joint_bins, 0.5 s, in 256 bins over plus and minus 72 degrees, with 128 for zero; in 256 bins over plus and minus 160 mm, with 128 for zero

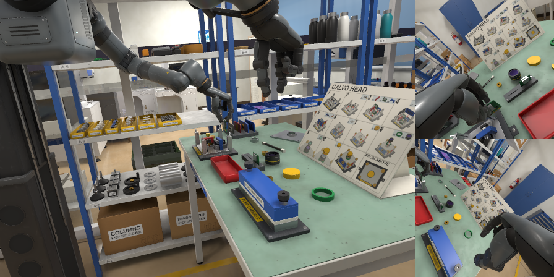R joints 24 91 -38 123 70 -42 22, 537 -299 321, -1 0 -100, 90 43 -1, 23, tips 17 19 124, 26 73 125, 6 44 75, -13 40 67. L joints 23 54 -57 111 12 -59 73, 543 180 166, 1 -2 -100, -100 -3 -1, 6, tips 17 -37 123, 25 -59 124, 6 -59 125, -13 -42 56. Torso joints 860. Base. Camera 302 -794 377, 17 95 -28, 98 -20 -8

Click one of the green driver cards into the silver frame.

128 128 128 128 128 128 128 60 128 128 128 128 128 128 128 128 128 128 128 128 103 153 135 145 117 145 137 0 128 128 128 128 128 128 128 128 128 128 128 128 128 128 128 128
